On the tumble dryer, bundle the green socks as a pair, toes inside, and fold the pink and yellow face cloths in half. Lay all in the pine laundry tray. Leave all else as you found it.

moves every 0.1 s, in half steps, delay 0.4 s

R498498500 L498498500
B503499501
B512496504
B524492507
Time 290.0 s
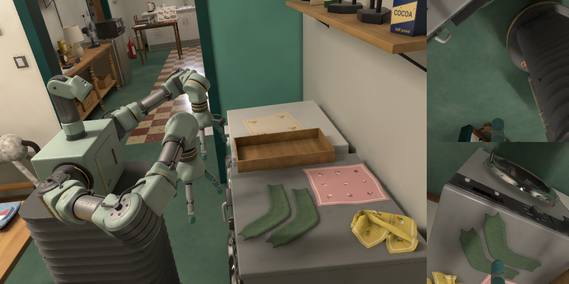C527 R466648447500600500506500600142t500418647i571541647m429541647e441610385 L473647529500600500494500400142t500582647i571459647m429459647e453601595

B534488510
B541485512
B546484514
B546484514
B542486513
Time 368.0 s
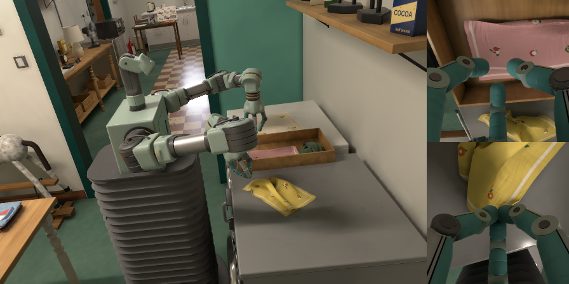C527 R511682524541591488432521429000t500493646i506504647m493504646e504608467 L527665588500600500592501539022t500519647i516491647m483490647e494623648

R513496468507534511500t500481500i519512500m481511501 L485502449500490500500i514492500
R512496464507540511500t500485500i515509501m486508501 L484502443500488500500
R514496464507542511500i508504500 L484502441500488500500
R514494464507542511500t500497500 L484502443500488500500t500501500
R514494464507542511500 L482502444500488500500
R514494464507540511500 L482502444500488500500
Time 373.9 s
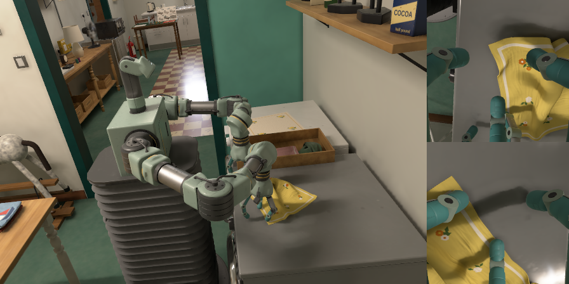C527 R513696482487599497429493570065t500459646i535520647m464519646e482633427 L507683524500600500574500568064t500540647i535480647m465480647e508638593

R501448492500490498500
R505454489502478496500m500499500
R505470487504468496500t500500499
R505480487504462496500
R505486487503458494500
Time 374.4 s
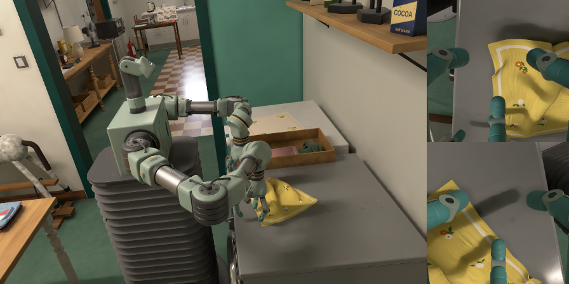C527 R509692480486599498437493577065t500459647i535520647m465522647e479633423 L507683524500600500574500568064t500540647i535480647m465480647e508638593

R507488487503458494500
R506488485503458494500
R506488485503458494500
R508488483503458494500
R506490483503458494500
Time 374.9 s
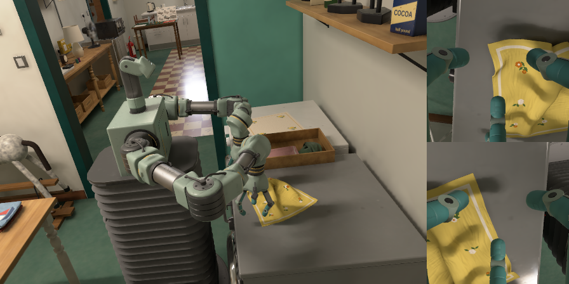C527 R511686477491600498418494557065t500459646i535520647m464521647e477627421 L507683524500600500574500568064t500540647i535480647m465480647e508638593

R508490483503462494500
R506490485503464494500
R505490487502470496500
R503492492502474496500
R502494496
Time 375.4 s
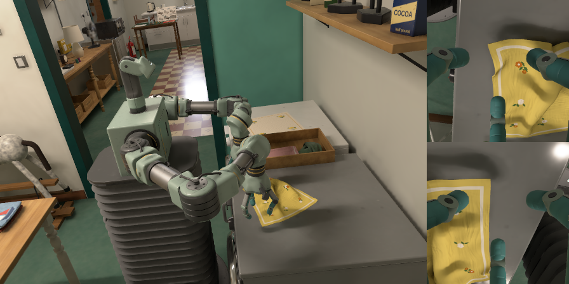C527 R513685473496600498404497527065t500459646i535520647m464521647e473625419 L507683524500600500574500568064t500540647i535480647m465480647e508638593

hold
R498496500500498500500
hold
R498496502
R500498502t500503500i497498499m504498499 L498500502t500496500i496502500m503502500
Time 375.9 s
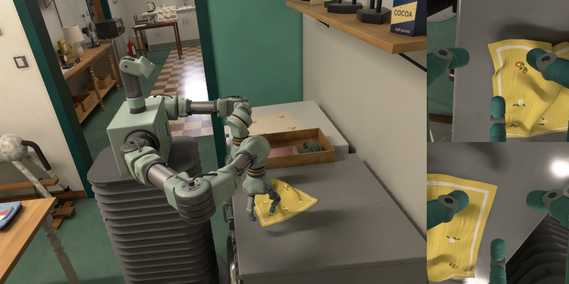C527 R515683471500600500400500507065t500459646i535520647m464521647e470624417 L507683524500600500574500568064t500540647i535480647m465480647e508638593

R507514505t500505500i495497499m505497499 L500514500500502500500t500494500i495503500m505503500
R513532507i495497500 L502532498
R515546508t500505500i496498500m504497500 L504544498500504500500t500494500i495503500m505503500
R513548509t500505500i496498500m504498500 L504548498t500494500i495503500m505503500
R509542507500498498500i496498500m504498500 L504542500500504498500t500494500i495503500m505503500
R505534506t500504500i496498500m504498500 L502536500t500494500i495503500m505503500
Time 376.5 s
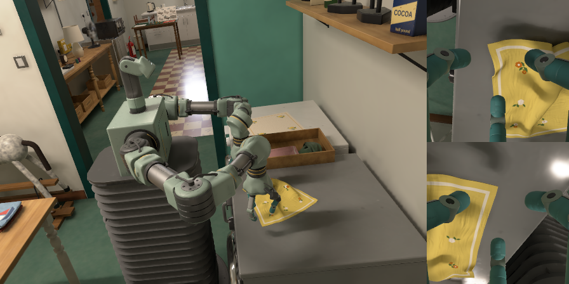C527 R515684471500600500400500506060t500462646i532519646m467519647e471624417 L507684524500600500574500567059t500537647i533481647m467481647e508638593

R503524506t500504500i496498500m504498500 L500524500t500494500i495503500m505503500
R501514506t500504500i496497500m504498500 L500516500t500494500i495503500m505503500
R503508506t500504500i496497500m504498500 L502508500t500494500i495503500m505503500
R503502506t500504500i496497500m504498500 L506504499t500494500i495503500m505503500
R503502508t500504500i496498500m503497500 L506504499t500495500i495503500m504503500
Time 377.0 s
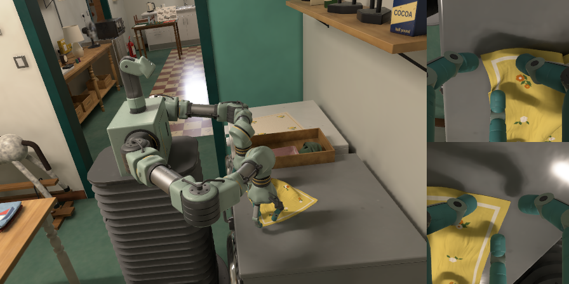C527 R518694472500600500400500506048t500468646i527516646m472516646e473629418 L508694523500600500575500566044t500529647i526485647m474485647e507644593

R503500510t500504500i496498500m503497500 L508502499t500495500i495503500m504503500
R503500510t500504500i496498500m503498500 L508502499t500495500i495503500m504503500
R503500508t500504500i496498500 L510502499t500495500i495503499m504503500
R503500508t500504501i496498500m503498501 L508502499t500495500i495503499m504503500
R503500508t500504501i496498500 L508502499t500496500i495503499m504503500
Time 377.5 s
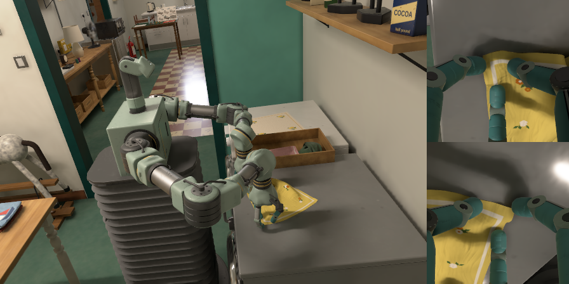C527 R519697473500600500400500506034t500475646i521512646m478513646e474631419 L509696523501600500576500565025t500519647i519489647m482489647e506646593

R503500510t500504501i496497500m503498501 L508502501t500496500i496502500m503503500
R505502510t500505500i496497500m503497500 L508502501t500496500i496502500m503503500
R505502510t500505500i496497500m504497500 L508502501t500496500i496502500m503503500
R503502508t500505500i496498500m504497500 L508502499t500496501i495503500m503503501
R503500508t500504500i495498500 L508502499t500495500m504503500
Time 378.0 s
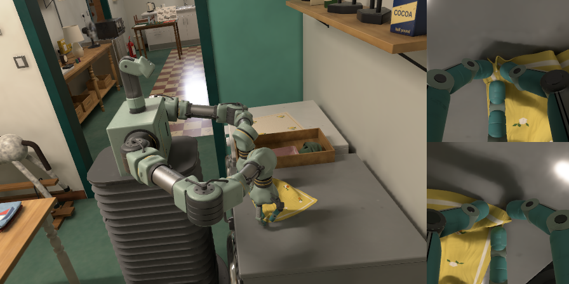C527 R520697475500600500400500506022t500482646i515509647m482511646e476631421 L512697522501600500576500565010t500511646i512493646m488492646e506645592

R503500508t500504500i495498500m503497500 L508504499t500498500i499502499m505504500
R503502508t500504500i495497499m503497500 Lt500499499m506504499
R503502508t500504500i494497499m504497500 L504506502t500496498i496504497m503503498
Rt500505500m504497500 Lt500486493i483511490m514509490
Rt500500499i498498499m505497500 Lt500476486i471517479m525515479
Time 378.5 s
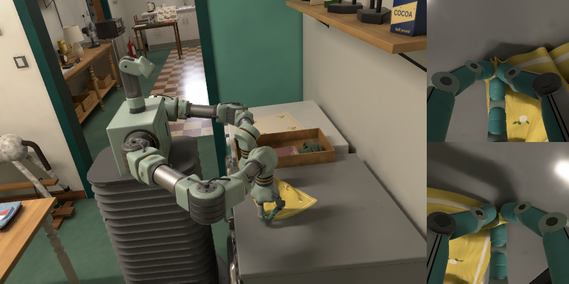C527 R521697477500600500400500506008t500490646i510506647m487508646e478631422 L513696521501600500576500565004t500507648i510493648m491494648e506645591

Rt500500499m506496499 Lt500470478i463522467m533521468
R498502502t500506497i492495496m506496497 L500504502
R498492502t500518491i479488486m518489487 L500494500
R498480502t500527483i468482473m529483475 L500480500i465522468
R498468504t500530479i464479466m532480469 L498468498
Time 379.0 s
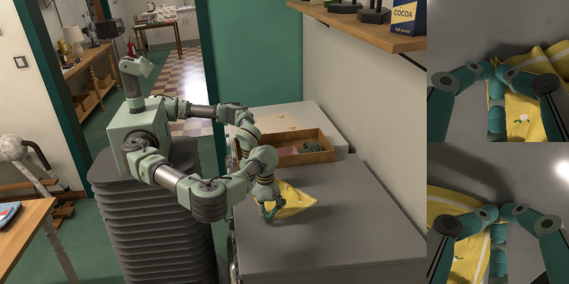C527 R522696478500600500400500506005t500492648i509506648m490507648e479631423 L514696521501600500576500565001t500506647i509493648m493495647e506645591

R497460506i465479467m532479469 L496462498m531519470
R495462507 L496464498
R494468505t500528480 L498470500
R496480502 L498478500
R498490502
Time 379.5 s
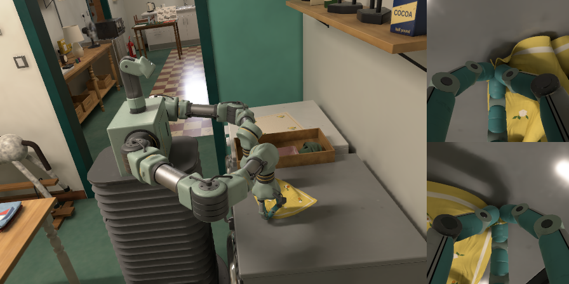C527 R522695478500600500400500506002t500493647i508506647m492507647e479629423 L515695521500600500576500565000t500505647i509493647m494496646e507643590

hold
hold
R498496502
R498492502 L498494502500502500500
R502468504502500496500 L507470505502510498500
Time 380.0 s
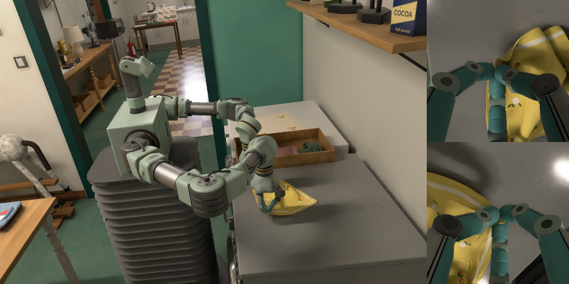C527 R522688479500600500400500506001t500494646i508506647m492507647e479626423 L515688520501600500576500565000t500505647i509493647m494496646e507638589

R509438505501502492500 L517440506501518494500
R515410506501502490500 L527410509503526490500
R521396508501502488500 L535396510503530488500
R533392509501502486500 L547392509501530486500e496414500
R545392507502502482500 L557392508498528482500e492420505
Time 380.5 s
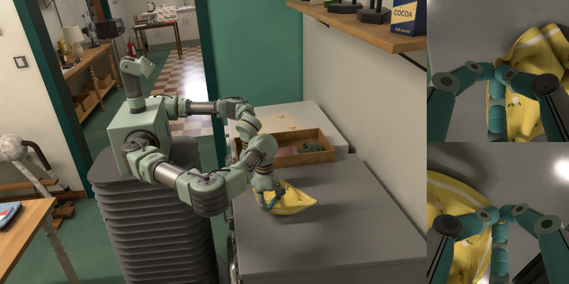C527 R523685479501600500400501506001t500494646i508506647m492507647e479626423 L516686520501600501578499563000t500505647i509493647m494496646e507637589

R559396504502502480500 L569396505498526478500e490430503
R566400501500502478500 L577400504495526476500
R572404500500502478500 L583404503495526474500
R577410502499502476500 L587410505495526474500
R583420503499502474500 L591420504497526472500
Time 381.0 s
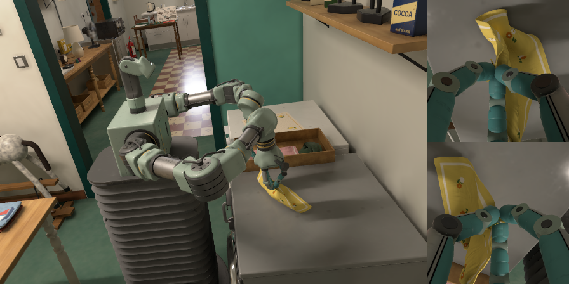C527 R530663480513599502401513508001t500494646i507506647m492507647e479615425 L526663522512599500589489544000t500505647i509493647m494496646e507618590

R587432503499500470500 L595432502499526470500
R589446503499500468500 L595448502501526468500
R587460501499498468500 L593462502502526466500
R570492501497500476500 L577494504501520472500
R548526501498500484500 L553526504500514482500
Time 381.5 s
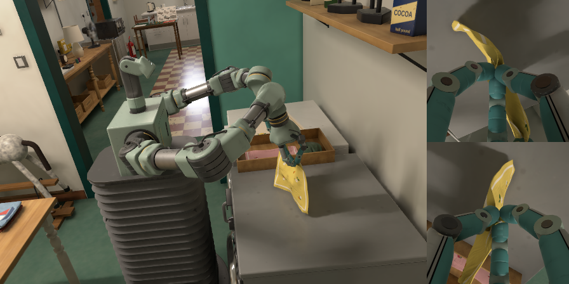C527 R549643480530595501405530509002t500493647i508506647m492507647e482605431 L547643522531595493593472525000t500505647i509493647m494496646e504604591

R516558502499500494500 L519558504499508494500
R486574501498500502500 L486574501500504504500
R452574503499500514500 L452574501503500514500
R428566504500500522500 L428566502504498522500
R412556503501500526500 L412556503507496525500
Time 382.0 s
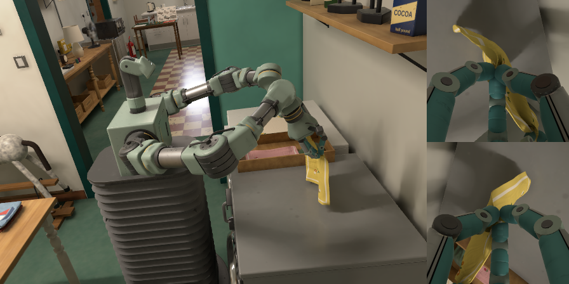C527 R566640480547588501412547508002t500493646i507506647m493507647e486606436 L566640522547587488588454510000t500505647i509493647m494496646e504605590

R408554502501500526500 L408554502507496525500e506532497
R410554502501500524500 L410556502507498525500e506532495
R414558501501500524500 L414560501507498523500e506538495
R416562503498500522500 L416560501507498523500
R416564503498500520500 L416564503506500521500
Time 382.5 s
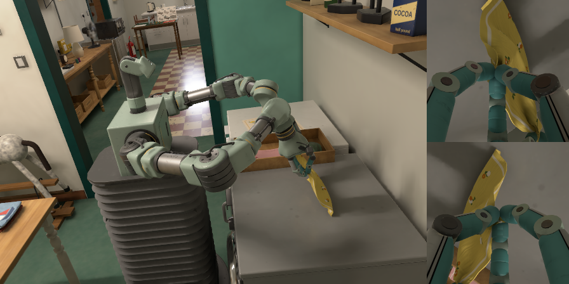C527 R553656480536593501407535508002t500493646i507506648m493507647e484613431 L553656522536593490593465509000t500505647i509493647m494496646e506612593

R416564503500498520500 L416564503506500519500
R416564501500500520500 L416566503506500519500
R420562502500500520500 L418562501504498520500
R422560502500500518500 L422558500504498518500
R426556502501500514500 L426556502503500514500
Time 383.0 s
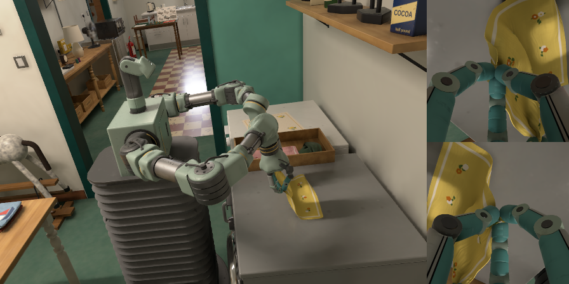C527 R533671480519598500402519508002t500493646i508506647m493507647e480618425 L533671522519598496598482509000t500505647i509493647m494496646e507620593

R430552501501500510500e482526486 L430552501503500510500
R434546503501500508500e482522486 L434548503503500508500
R440542502499500508500 L440542502501500508500
R446536502499500508500 L448536502501500508500
R458526502 L458528502501500506500
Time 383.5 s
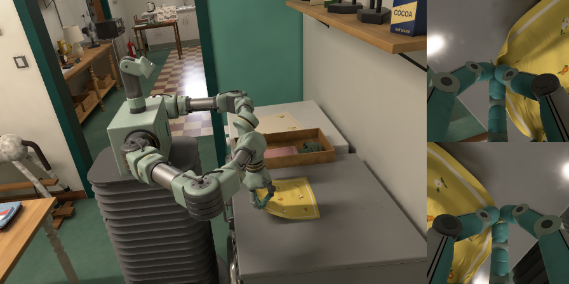C527 R515685480506600501400506508002t500493647i508506647m493507647e476626420 L515685522506600499599494509000t500505647i509493647m494496646e508631593

R472516503500500504500 L472516501
L486508501500500502500
hold
hold
Lt500472480
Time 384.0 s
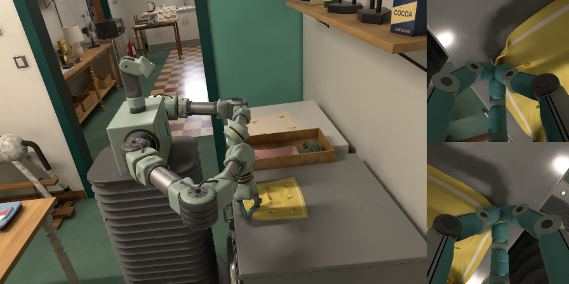C527 R503694480501600500400500508002t500493647i508506647m493507647e472630417 L503695522500600500600499509000t500505647i509493647m494496646e507639592

Rm531479470 Lt500473480
R498496502t500516488i476485479m521485481 L498496502t500485488i476516479m521513481
R498490502t500489498i503500495m495500496 L498490502t500513499i502501495m494497497
R500464500t500467500i526513499m474512500 L500464504t500532501i525487499m474486501
R502434500t500467501i531517500m469516501 L503436506t500537501i530483500m471482502
R514426499500492498500t500472501i528516502m473515502 L513426509500508500500t500528501m471483503
R526438497500484498500t500489500i513508500m487507500 L526438513500518500500i513492500m485491500
